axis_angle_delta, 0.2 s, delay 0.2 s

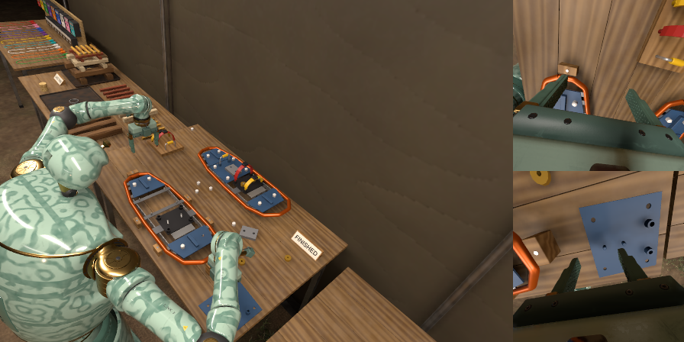R 364 -377 882, 0 0 -100, -13 -99 0, 66. L 572 339 952, 0 0 -100, 99 -13 0, 102. Base. Camera -77 -744 1829, 64 45 -62, 65 -75 12

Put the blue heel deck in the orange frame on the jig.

right position: -0.3 -3.2 -2.3; rotation: -0.94 -0.33 -0.08 0.4
left position: 0.0 0.0 0.0
base: 0.0 0.0 0.0
